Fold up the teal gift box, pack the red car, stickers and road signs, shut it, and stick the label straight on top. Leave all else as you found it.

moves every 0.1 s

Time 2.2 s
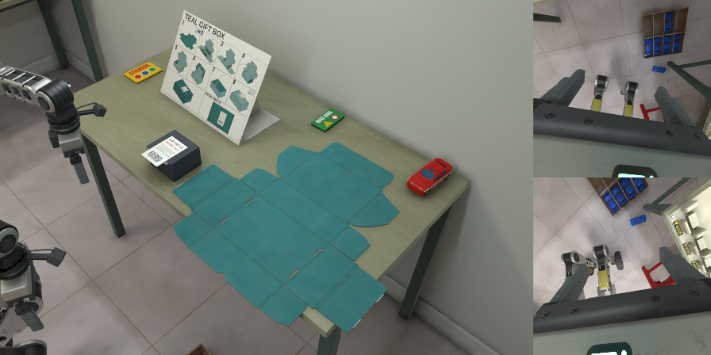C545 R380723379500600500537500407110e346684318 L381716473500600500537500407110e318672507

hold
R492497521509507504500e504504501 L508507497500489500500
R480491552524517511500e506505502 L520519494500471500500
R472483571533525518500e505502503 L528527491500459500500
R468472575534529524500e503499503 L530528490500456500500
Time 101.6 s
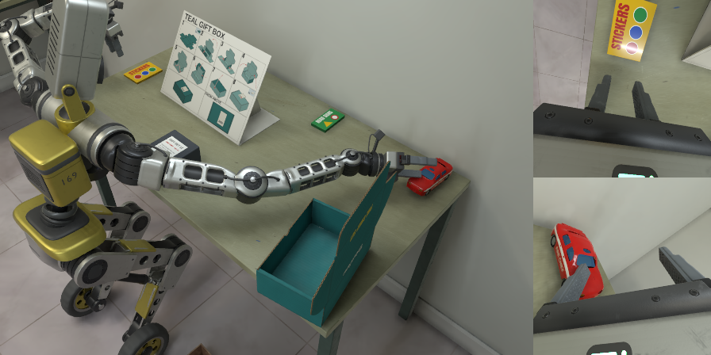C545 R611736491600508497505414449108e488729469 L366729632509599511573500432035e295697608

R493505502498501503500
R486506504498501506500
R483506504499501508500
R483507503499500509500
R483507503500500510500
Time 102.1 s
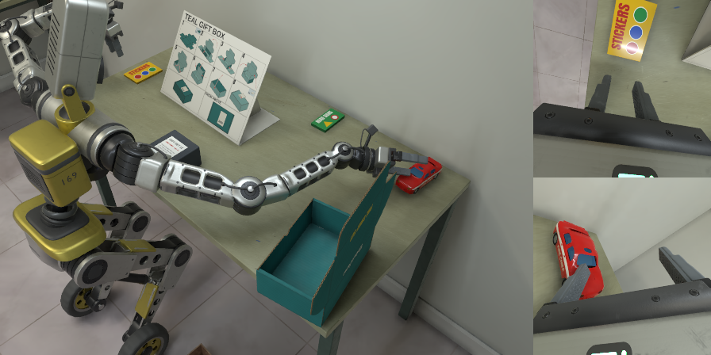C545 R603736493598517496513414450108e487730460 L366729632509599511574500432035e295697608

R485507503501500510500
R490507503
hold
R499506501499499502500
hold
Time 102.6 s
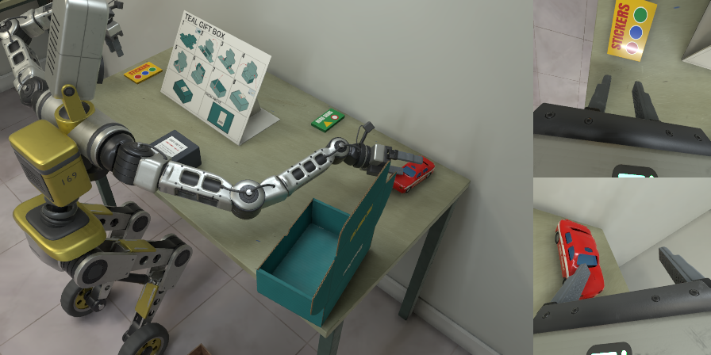C545 R600736494597523496518416448108e486729456 L366729632509599511574500432035e295697608

hold
R489507503499500507500
R478508505499500511500
R472508505499500513500
R472508506499500513500
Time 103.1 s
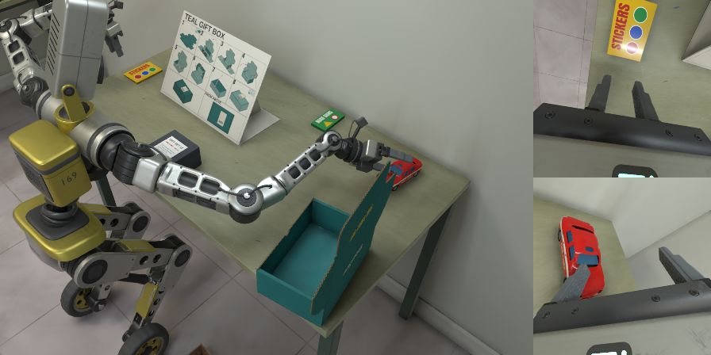C545 R591737496593536497529419448108e486728452 L366729632509599511574500432035e295697608

R472509507500500513500
R472509507500500514500e498494491
R472509506499500514500e499491492
R471509507499499513500e499494493
R471510507499499513500
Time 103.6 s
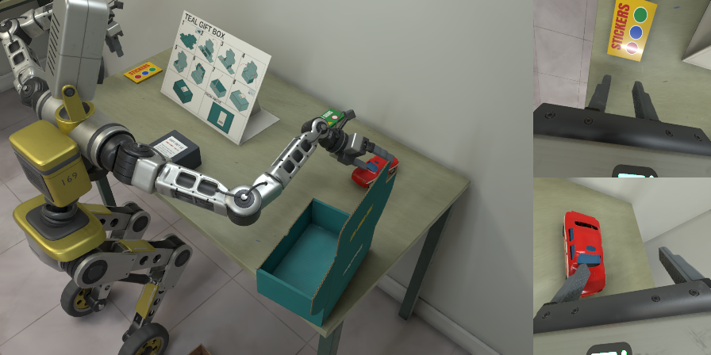C545 R576738499584554497545428447108e485725447 L366729632509599511574501432035e295697608

R471510507499500514500
R470510507499500514500
R470510507499499513500
R470511506499499513500
R472511506499500513500
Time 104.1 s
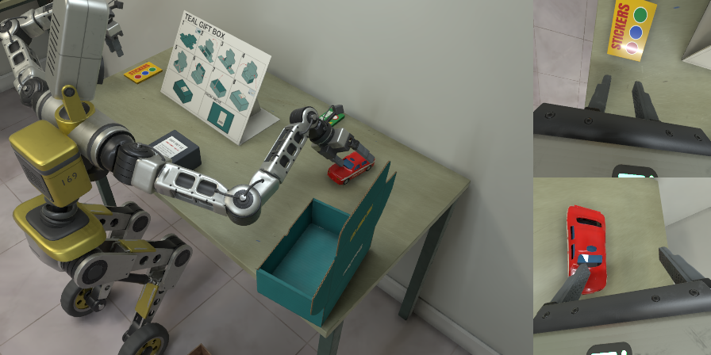C545 R563740502572569498558438447108e485724446 L366729632509599511574501432035e295697608

R481509504499500509500
hold
hold
hold
R498484502501501504489
R497465504504504509500
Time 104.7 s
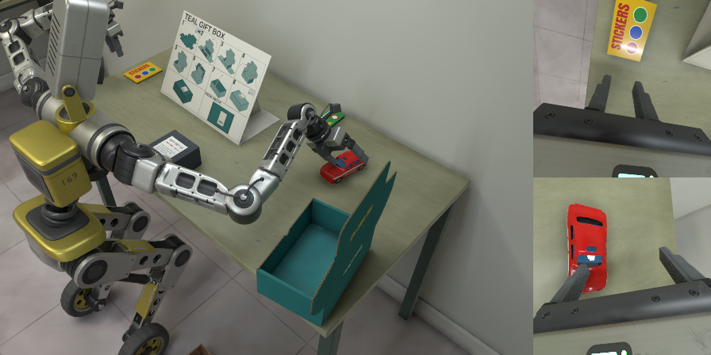C545 R558739503565576498563444446105e486723448 L366729632509599511573501432035e295697608

R494467509511509518500
R491487514517513527500
R491504516519516532500
R490510516518515530500
R493509510512510519500
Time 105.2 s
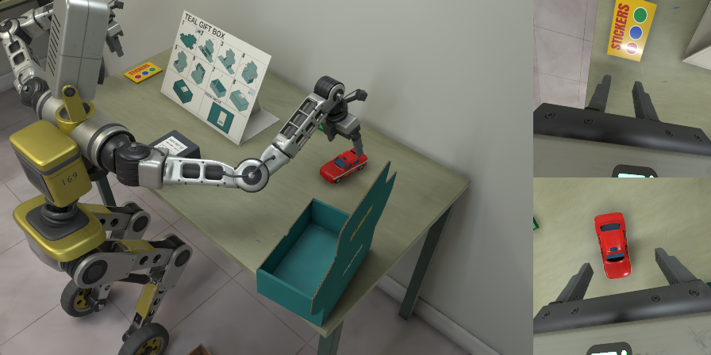C545 R554732510526596512562493422097e490717468 L366729632509599511574501432035e295697608

R498504503
hold
hold
hold
hold
R501501499
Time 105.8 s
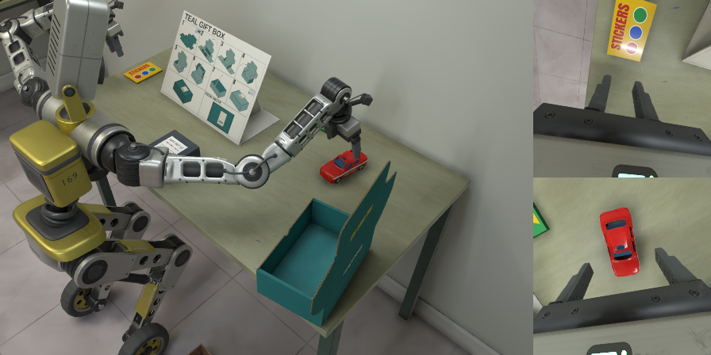C545 R554733511520597515560500420097e490716469 L366729632509599511573501432035e295697608

hold
hold
hold
R506517506
R512534511
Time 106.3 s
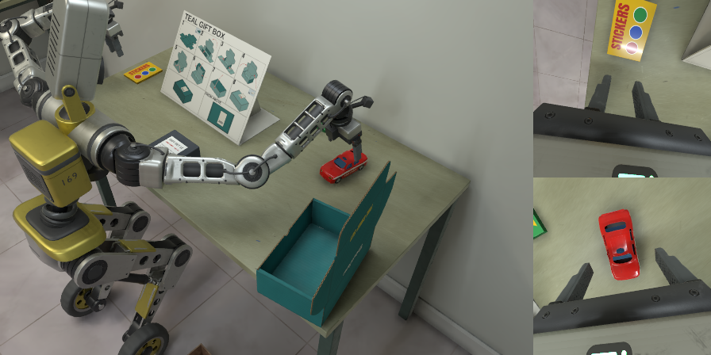C545 R556738513521597516560500420097e490717470 L366729632509599511574501432035e295697608

R513544512
R510541508
R505531505
R503519502
R501508500
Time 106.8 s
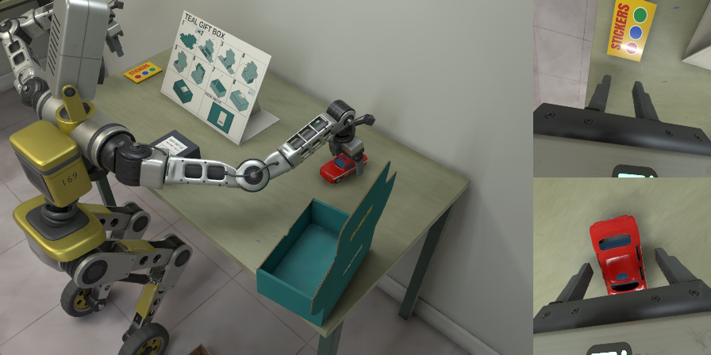C545 R559754516520597515560500420097e489724472 L366729632509599511573501432035e295697608

hold
R500500500
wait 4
R499499501
hold
R500500500
hold
hold
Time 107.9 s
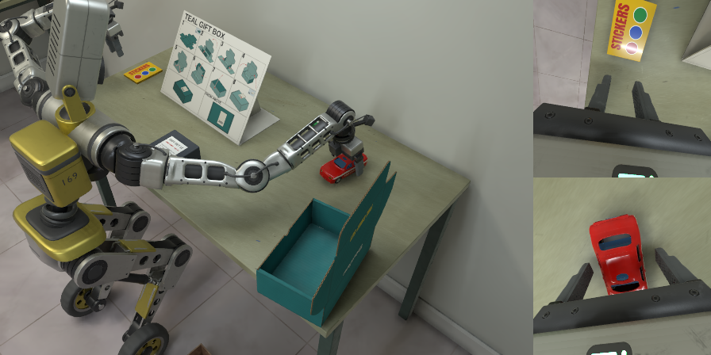C545 R559754516521597515560500420097e489724472 L366729632509599511573501432035e295697608

R500500500500500500464
hold
hold
hold
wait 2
R499485498500501500500
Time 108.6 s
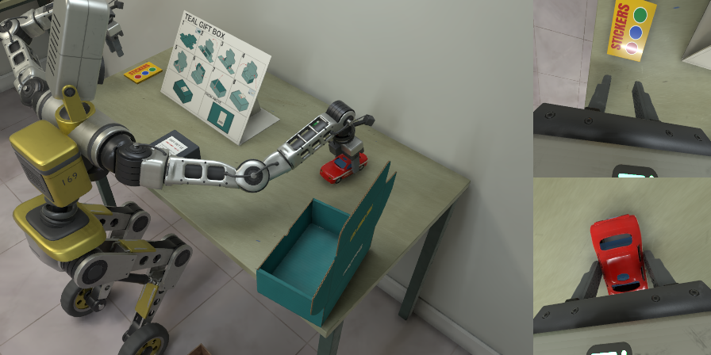C545 R559754516521597515560500420065e489724472 L366729632509599511573501432035e295697608

R498459495500502499500
R494445482501506497500e503479486
R487451464501512495500
R482465448501517494500
R479475441501519493500
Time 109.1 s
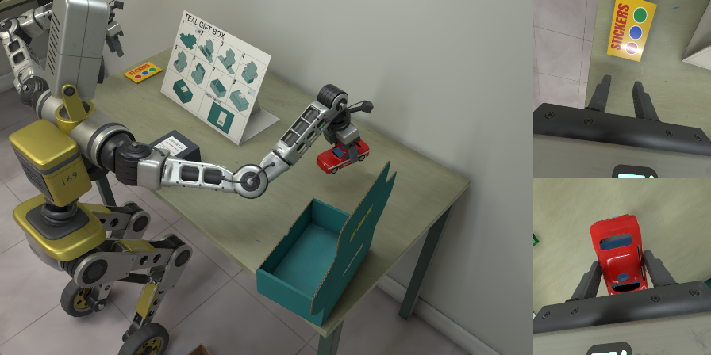C545 R554732502530595512546497411065e489719459 L366729632509599511573501432035e295697608

R479478439501520493500
R478480437501521493500
R478480438501521493500
R479480440500520493500e461462437
R479479441500519493500e452449442
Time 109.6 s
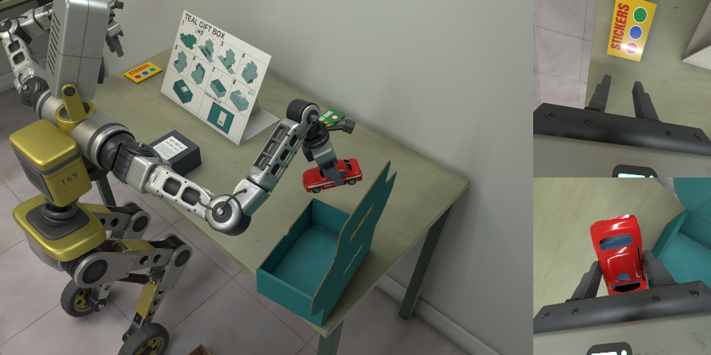C545 R543721469545589499509495401065e475710426 L366729632509599511573501432035e295697607

R478479440501520493500e447452452
R478479438502520492500e447465462
R478479437501520492500
R478479437501521493500
R478479438501521493500
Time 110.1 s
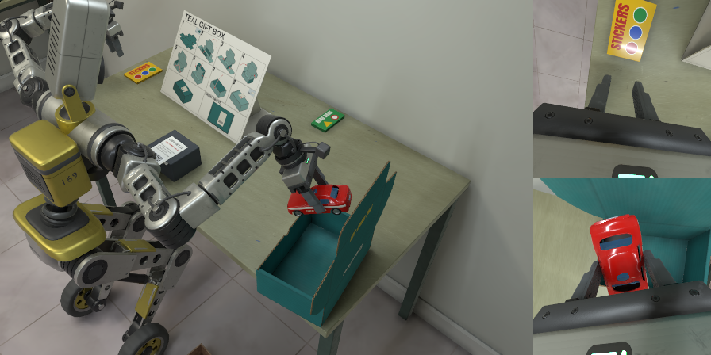C545 R531710437554582483472498404065e448693407 L366729632509599511573501432035e295697608

R479488441502520496500
R481504446504518504500
R486527458509514515500
R493549478513508525500
R498550494513503525500
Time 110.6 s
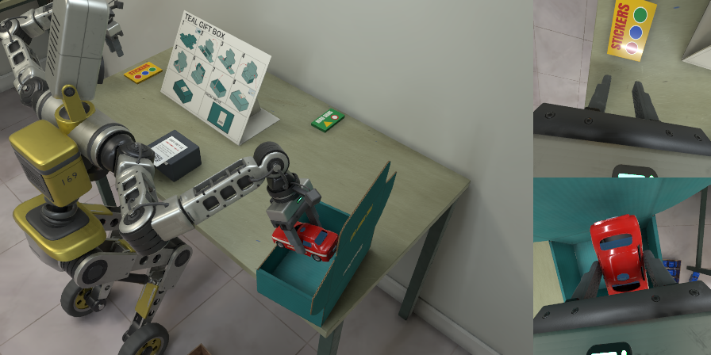C545 R523718413534592480446502416065e440693403 L366729632509599511573500432035e295697608

R500529500507500514500
hold
hold
hold
R505515498
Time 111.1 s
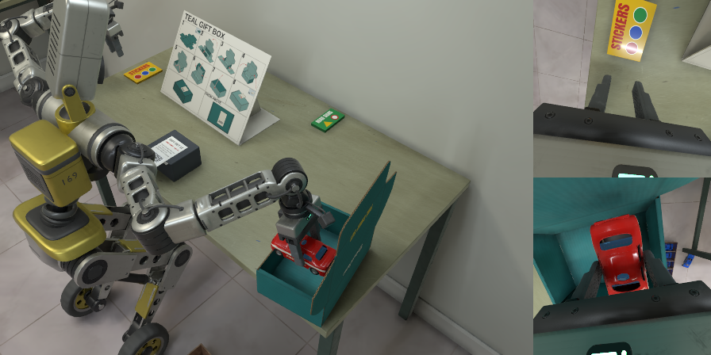C545 R523726413522597486446500416065e444694404 L366729632509599511574501432035e295697608

R509530495
R508538496
R502539498
R499539500
R500537500
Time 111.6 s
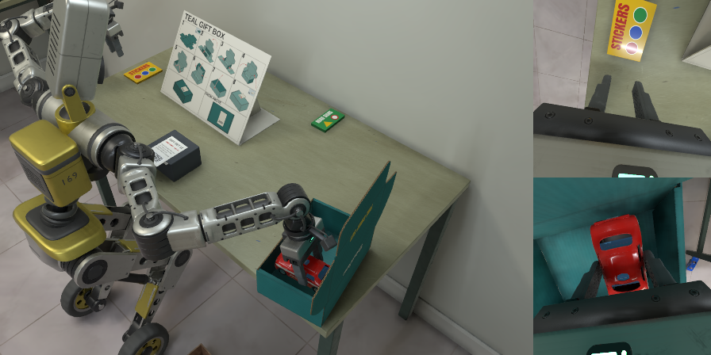C545 R525743411522597486446500416065e443698403 L366729632509599511573501432035e295697608

R500528500
R500518501
R499508500
R500502500
hold
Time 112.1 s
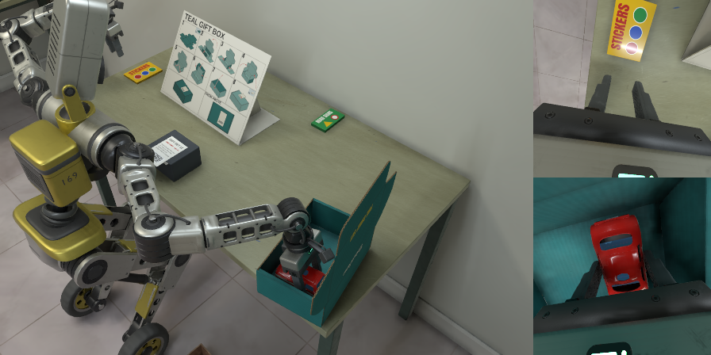C545 R525754411522597486446500416065e442699403 L366729632509599511574501432035e295697608

hold
R500500500500500501515
hold
hold
hold
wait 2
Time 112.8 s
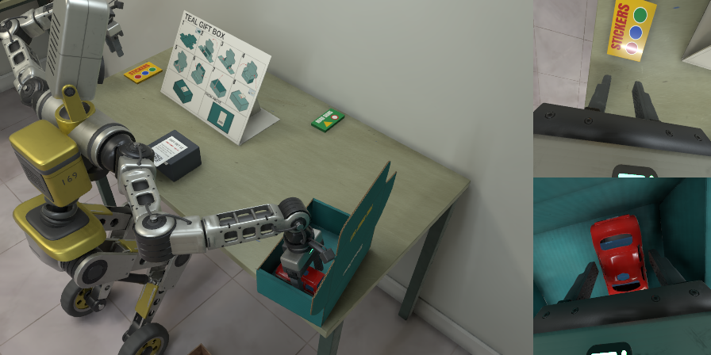C545 R525754411521597486446500416080e443699403 L366729632509599511573501432035e295697608

R500495500
R499473501
R498449503500499499500
R499438509501497498500
R502441518503494497500e507497504
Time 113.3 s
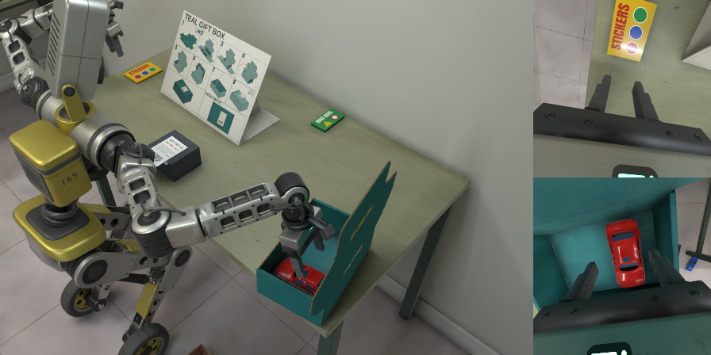C545 R525732414524596488448502414080e443696404 L366729632509599511574501432035e295697608

R507458536507486493500
R512477552510479489500
R516492561511475487500
R516500563512474487500
R515503564511475487500
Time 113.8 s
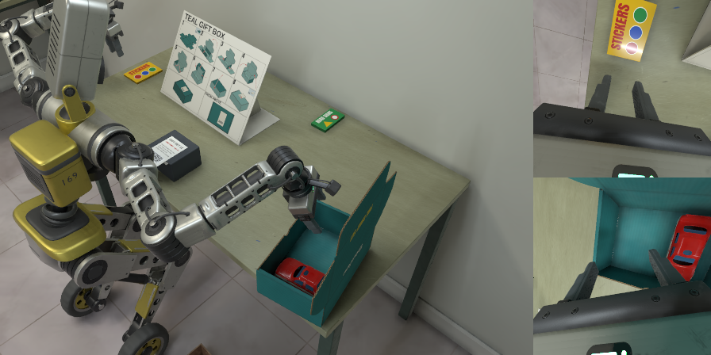C545 R532724442542589519489525404080e447701405 L366729632509599511573501432035e295697608

R514503564509477488500
R513502565506480489500
R511501565504484489500
R509501565501488490500
R507501565498491491500
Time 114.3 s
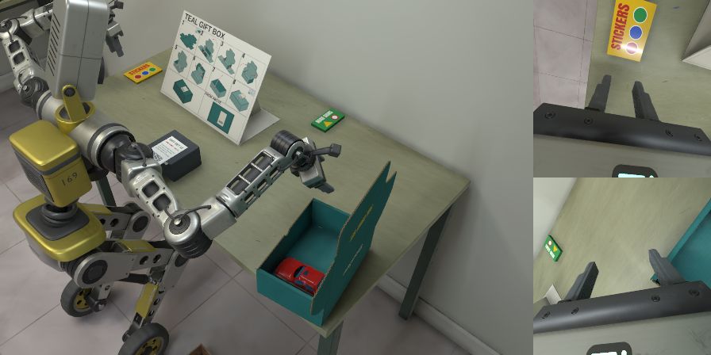C545 R537725474549579538522531407080e457705410 L366729632509599511574501432035e295697608

R507501565497492491500
R507501565497493491500
R507501565497493492500
R507501565497492492500
R506503564496491492500
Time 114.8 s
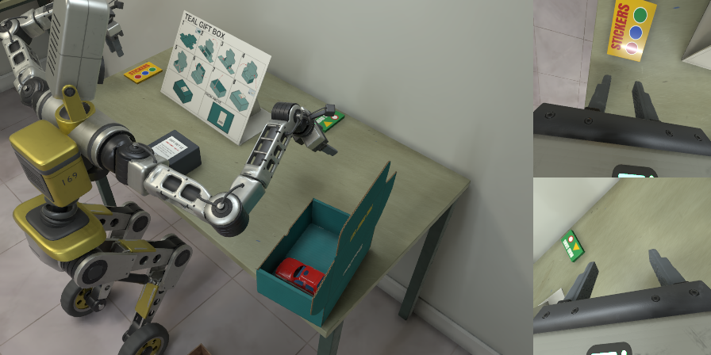C545 R541725509555573541539521410080e477711428 L366729632509599511574501432035e295697608

R505506564496490493500e527510546
R504510564496488494500
R502512564495486495500
R501515563494485497500
R501516563494484497500
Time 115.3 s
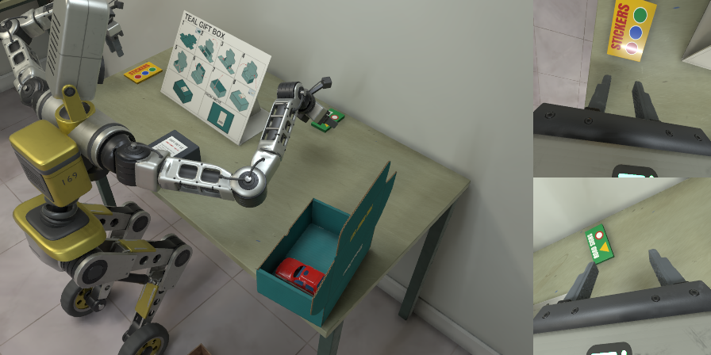C545 R543732546550573547563507422080e488717455 L366729632509599511574501432035e295697608

R501516563494484497500
R501515559494485498500
R501510537496490498500
hold
hold
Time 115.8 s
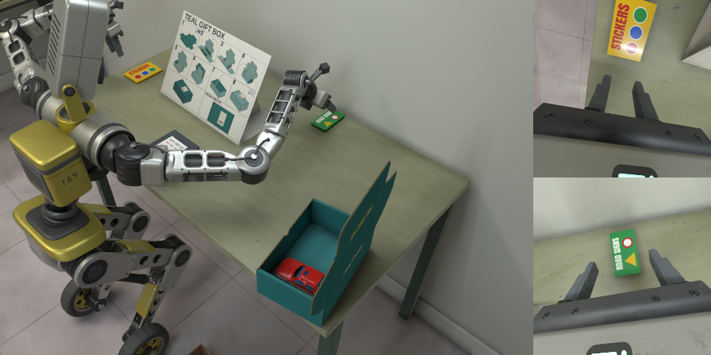C545 R543737566544574550576499435080e490718477 L366729632509599511573501432035e295697608

hold
hold
hold
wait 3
R509517510500501501512
R517533520500502501500
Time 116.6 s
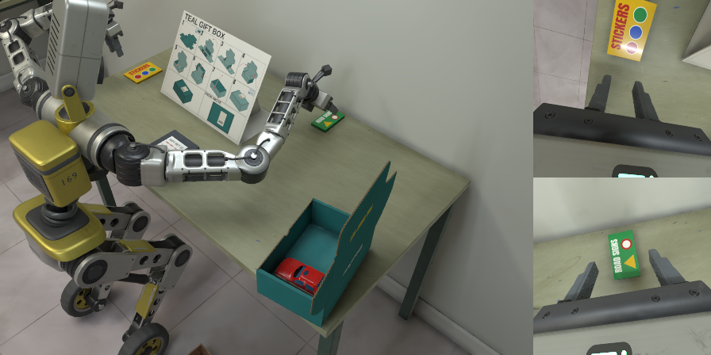C545 R545739567544574550575500434080e489719478 L366729632509599511573501432035e295697608

R518544522
R515543518e494511522
R510533512
R505520506
R502509502
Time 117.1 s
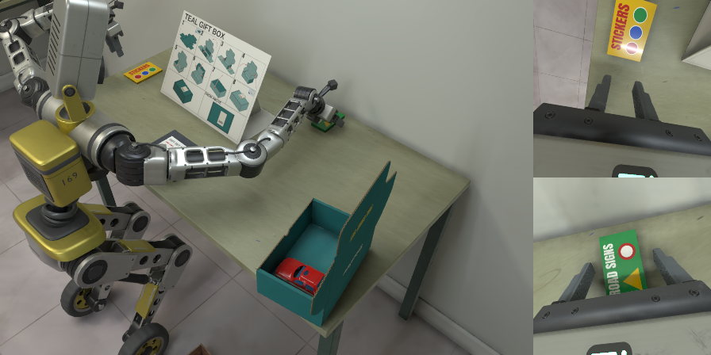C545 R552758575544575550574500433092e487724488 L366729632509599511574501432035e295697608

hold
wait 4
R500500501
hold
hold
hold
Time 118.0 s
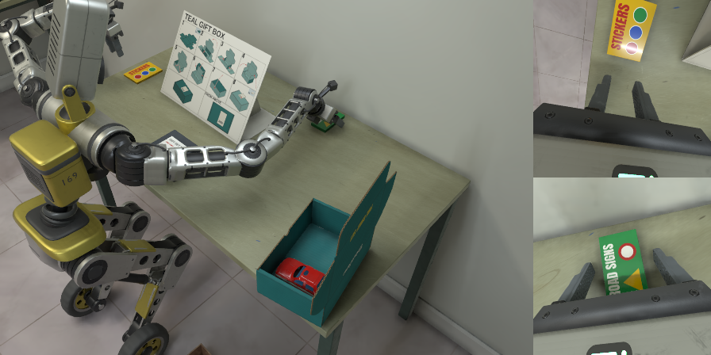C545 R552758576544575550574500433092e487724489 L366729632509599511573501432035e295697608

R493478493
R486456485
R481447478
R480456477500501500500
R486473484
